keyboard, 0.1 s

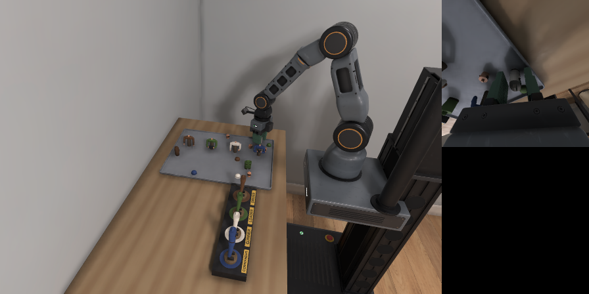R 188 655 989, 0 100 0, 62 0 79, 33. Base. Camera 683, 2 58 81, 100 -3 0

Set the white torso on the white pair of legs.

> x33
